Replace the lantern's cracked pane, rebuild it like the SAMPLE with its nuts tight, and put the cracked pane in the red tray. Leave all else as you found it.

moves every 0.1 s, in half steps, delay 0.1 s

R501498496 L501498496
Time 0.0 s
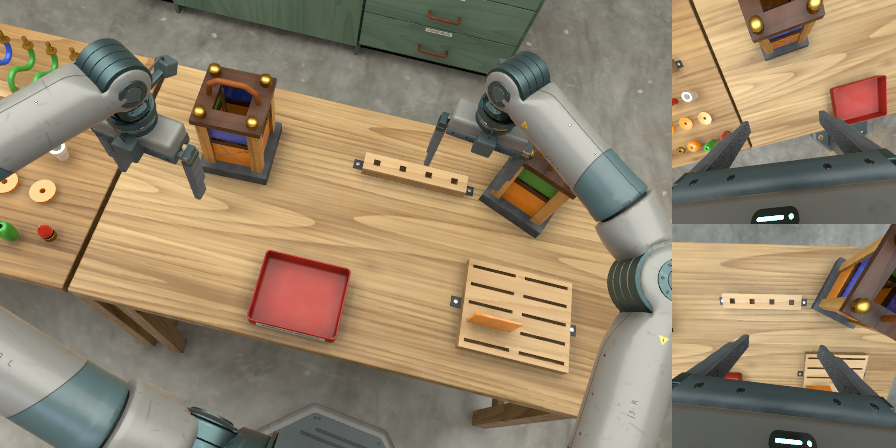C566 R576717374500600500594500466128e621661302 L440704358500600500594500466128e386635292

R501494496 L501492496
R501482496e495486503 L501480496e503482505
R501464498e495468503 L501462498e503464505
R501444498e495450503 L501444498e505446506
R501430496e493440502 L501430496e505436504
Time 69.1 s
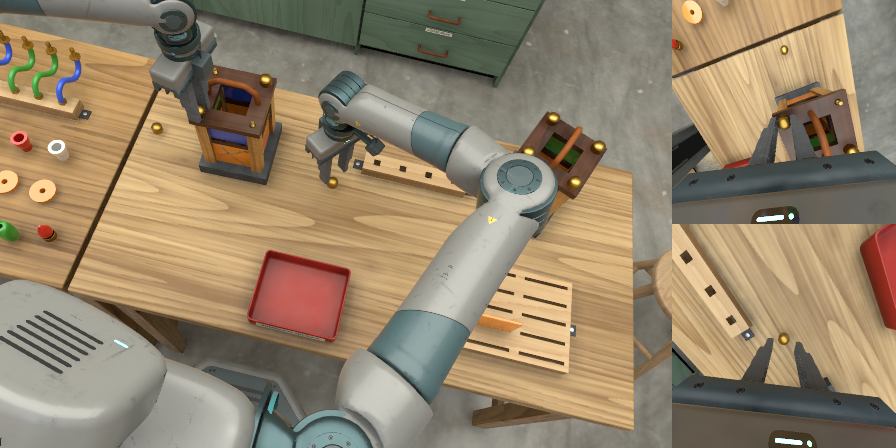C566 R517753391500600500422500437040e575662333 L450715400500600500540500592025e374621369

L499500498500632500500
L499498498502646499500e490540516
L499498498502652499500
L499498498500654500500e493536513
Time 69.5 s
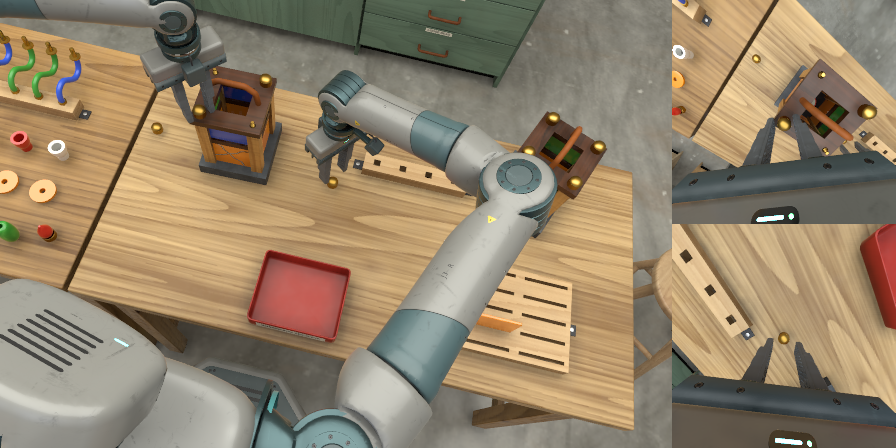C566 R517753391500600500422500437040e575662333 L449715400500600500593500538034e372626371

L499498498500654500500
L499498498500654500500e497534513
L501498497500654500500
L499498498502654499500
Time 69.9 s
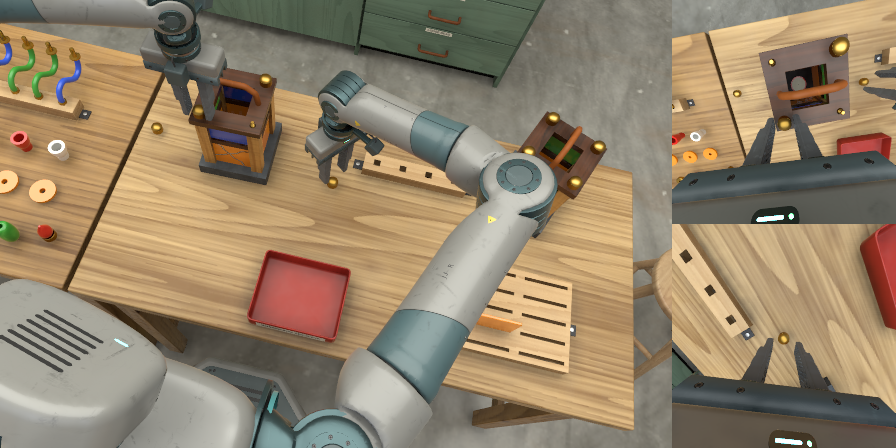C566 R517753391500600500422500437040e575662333 L449715400500600499594500466034e370630372

L499500498502654499500e498532510
L498500496500654500500
L501498497500656500500
L501498497500656500500e499526507
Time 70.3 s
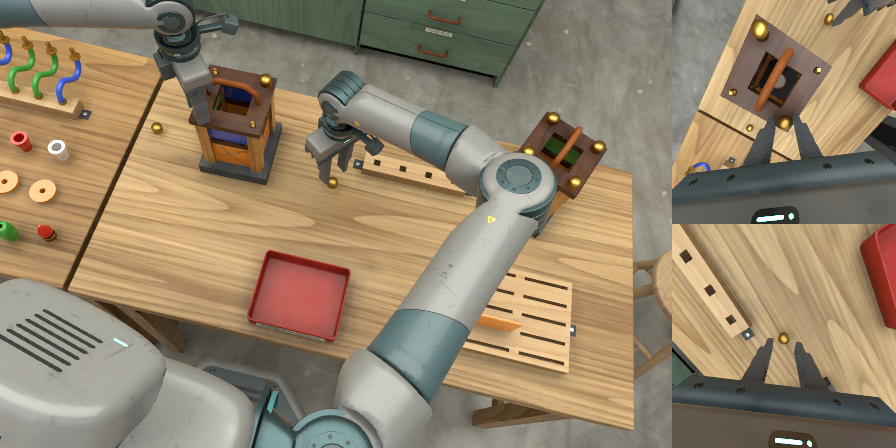C566 R517753391500600500422500437040e575662333 L449715400500600500538500408034e369635374

L499498498502656499500
L499498498502654499500
L498498496502654499500e499528507
L499498498500654500500
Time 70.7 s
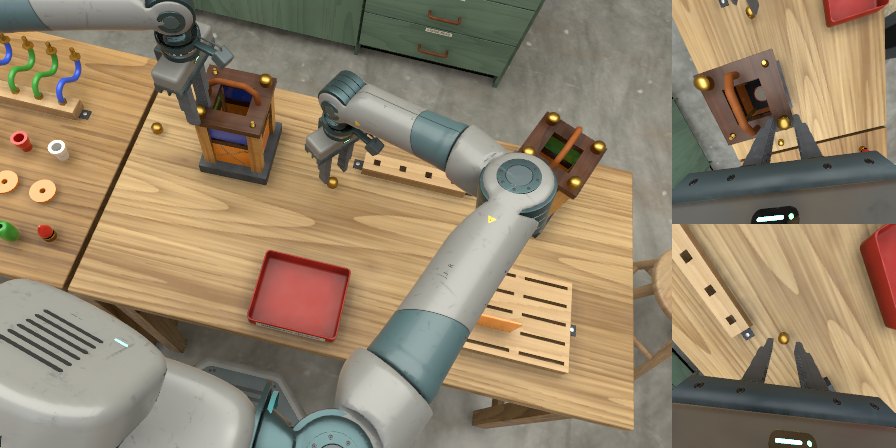C566 R517753391500600500422500437040e575662333 L450715400500600500457500410034e368639375

L499500498501654502500e503520505
L499498498500654500500
L501498497500654500500
L499498498500656500500e503522505
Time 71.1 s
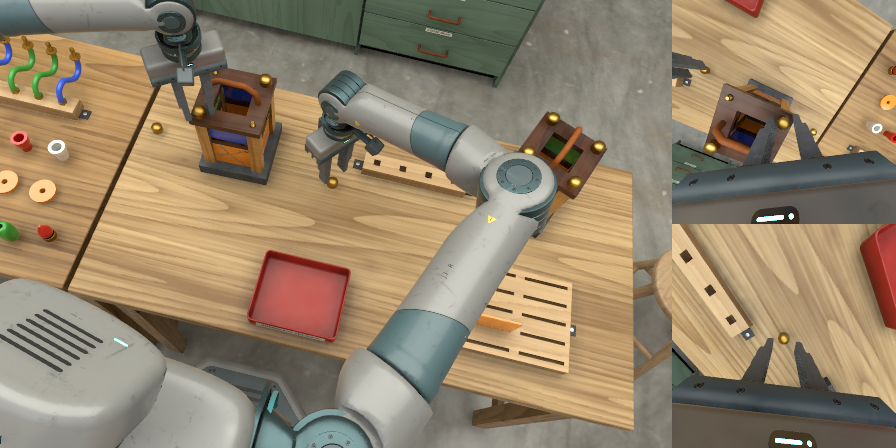C566 R517753391500600500422500437040e575662333 L450715400500600500402500482034e368643376

L499498498502656499500
L499498498502648499500
L498498496500608500500
L499500498500556500466
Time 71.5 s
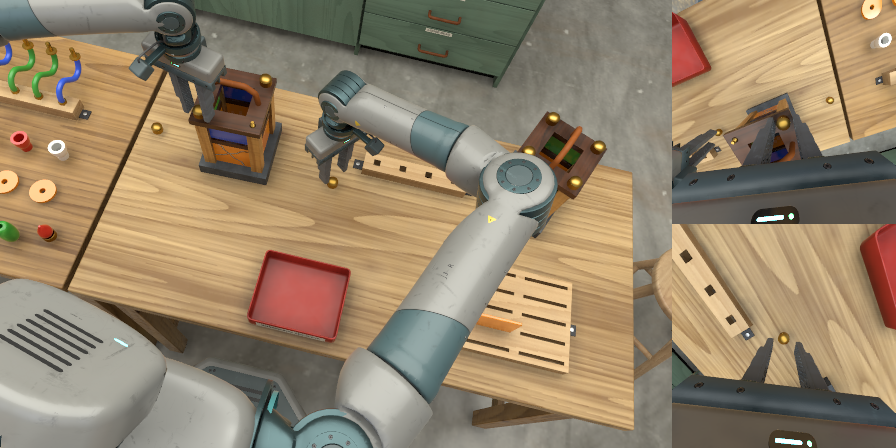C566 R517753391500600500422500437040e575662333 L449715400500600500414500551034e368646376

L499498498500480500500e504496500
L499498498500418500500
L501498497500376500500e504486498
L501498497500356500500
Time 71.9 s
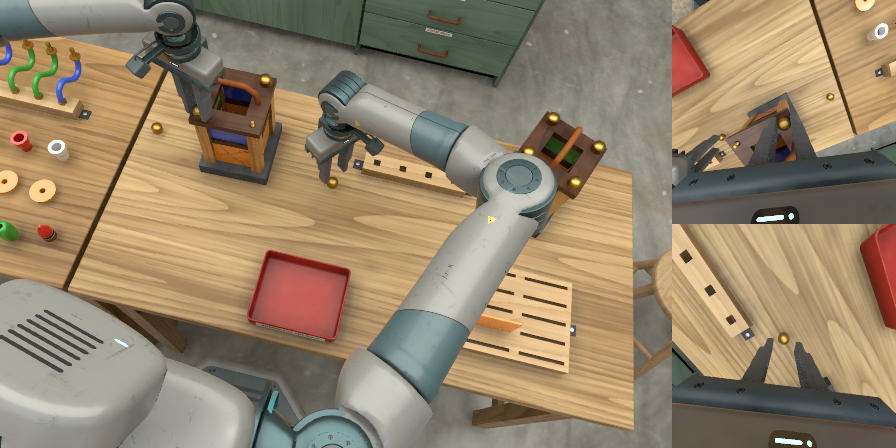C566 R517753391500600500422500437040e575662333 L449715400500600500409500542024e368646376

L499498498500348500500e505480497
L499498498500346500500
L499498498500346500500
L499498498500346500500e507478496
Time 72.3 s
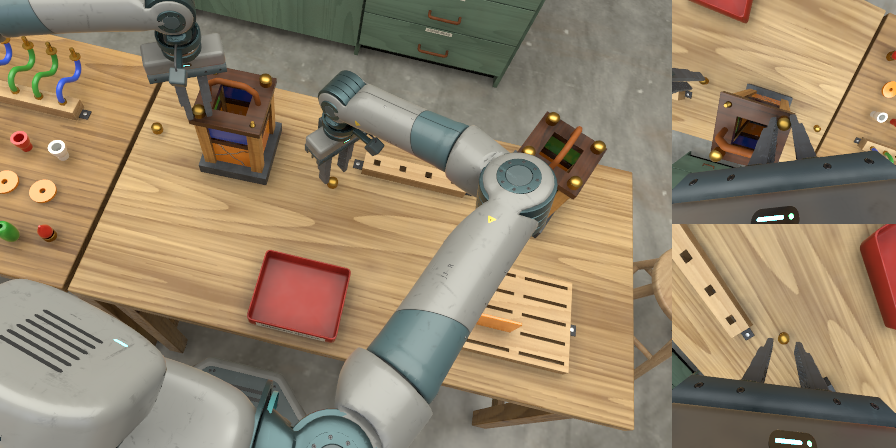C566 R517753391500600500422500437040e575662333 L449715400500600499411500454024e368642376

L499498498502346499500
L499498498503344501500
L499498498501344502500e509476495
L499498498501344502500
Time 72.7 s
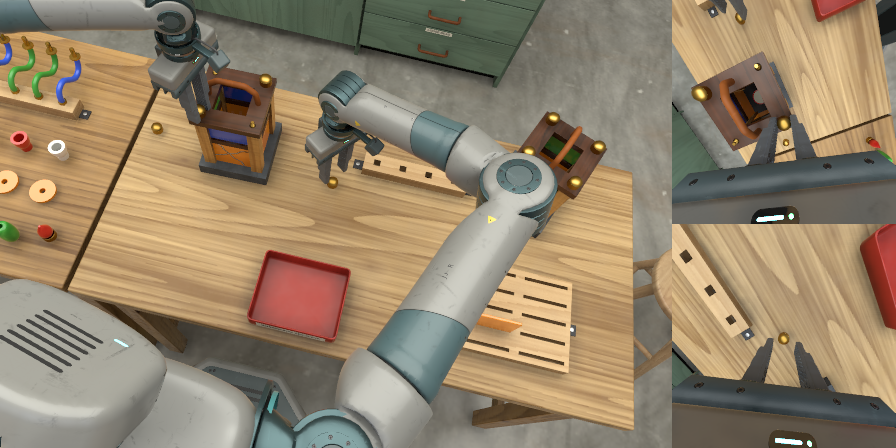C566 R517753391500600500422500437040e575662333 L450715400500600500475500403024e369639375

L499498498500346500500
L499498498501346502500e511474495
L499498498501346502500
L499498498501344502500
